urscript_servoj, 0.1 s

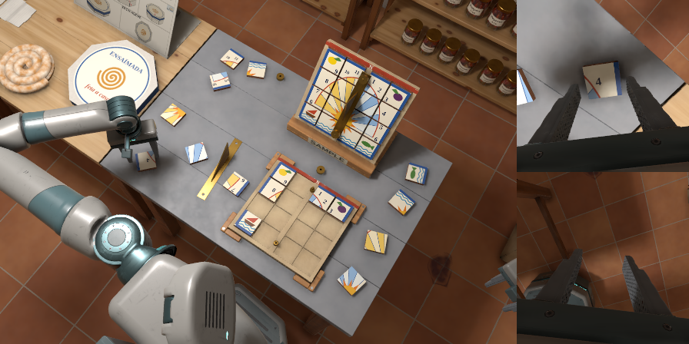R joints 97 63 -100 87 -87 86 -136, 615 -508 97, 0 0 -100, -36 -93 0, 60. L joints 90 103 -99 136 83 -84 -93, 304 504 51, -1 0 -100, -80 60 1, 68. Torso joints 661. Base. Camera 60 -145 1407, 29 24 -93, 65 -76 1
servoj([1.6897, 1.1068, -1.7443, 1.5126, -1.5169, 1.5036, -2.3737]) # right
rq_move(136) # right
servoj([1.5698, 1.7901, -1.7291, 2.3809, 1.4564, -1.4653, -1.6211]) # left
rq_move(120) # left
set_torso([0.661])
set_base([0.000, 0.000, 0.0000])

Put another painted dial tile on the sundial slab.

servoj([1.5483, 1.7889, -1.7534, 2.3779, 1.4235, -1.4272, -1.6189]) # left
set_base([0.000, 0.000, -0.0006])
